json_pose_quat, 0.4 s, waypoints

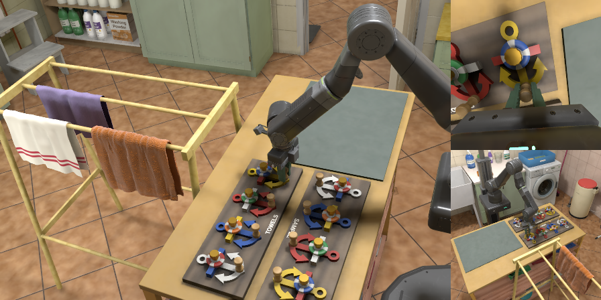R 600 79 43, 0 0 -100, -17 -99 0, 21. Base. Camera 179 1142 1109, 39 -67 -64, -90 -41 -12
{"arm": {"position": [0.600, 0.079, 0.043], "rotation": [0.002, 0.997, -0.083, -0.001], "gripper": 0.021}, "base": [0.000, 0.000, 0.000]}

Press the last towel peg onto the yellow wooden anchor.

{"arm": {"rotation": [0.002, 0.996, -0.087, 0.000], "gripper": 0.036}}
